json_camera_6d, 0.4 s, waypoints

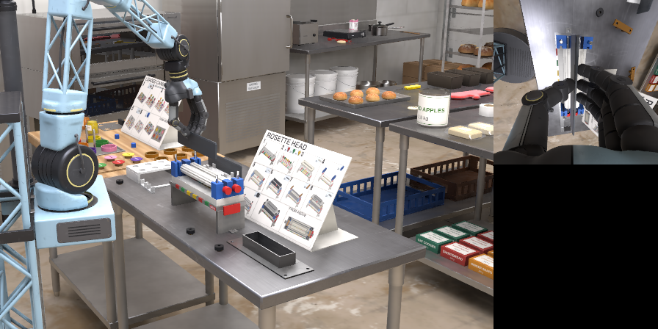R -189 -114 2314, 15 91 38, 83 -33 45, 0, tips 0 -13 175, 30 10 178, 0 10 178, -30 11 177. Base. Camera 841, 0 -96 -29
{"arm": {"position": [-0.189, -0.114, 2.314], "rotation": [-0.537, -0.250, 0.806, 0.830, -0.329, 0.451], "gripper": 0.000, "thumb": [0.000, -0.013, 0.175], "index": [0.030, 0.010, 0.178], "middle": [0.000, 0.010, 0.178], "ring": [-0.030, 0.011, 0.177]}, "base": [0.000, 0.000, 0.000]}

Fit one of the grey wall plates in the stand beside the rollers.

{"arm": {"position": [-0.191, -0.059, 2.295], "rotation": [-0.544, -0.242, 0.804, 0.826, -0.326, 0.461], "gripper": 0.000, "thumb": [0.000, 0.013, 0.162], "index": [0.030, -0.003, 0.172], "middle": [0.000, -0.003, 0.172], "ring": [-0.030, -0.001, 0.172]}, "base": [0.000, 0.000, 0.000]}
